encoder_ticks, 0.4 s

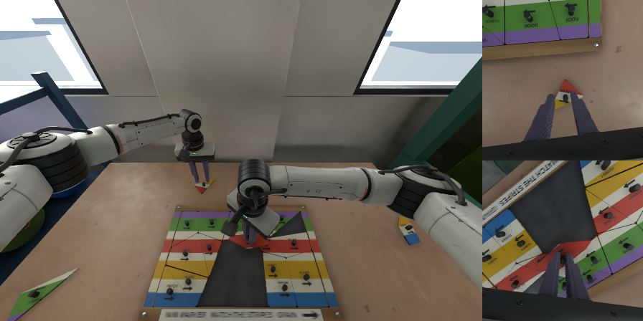R joints 72 19 -87 108 -106 93 131, 360 -26 71, -1 -1 -100, 68 73 -1, 11. L joints 85 18 -98 55 92 -80 -139, 593 160 70, -1 0 -100, -7 100 0, 31. Torso joints 390. Base. Head 0 42. Camera 154 0 566, 74 0 -67, 0 -100 0
2867,2265,1058,3279,838,3104,3542,11,3014,2258,929,2676,3096,1141,462,31,390,0,0,2048,2049,2526

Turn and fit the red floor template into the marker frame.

2848,2229,1051,3248,811,3092,3614,0,2994,2217,933,2582,3090,1152,452,31,389,0,0,2048,2049,2526
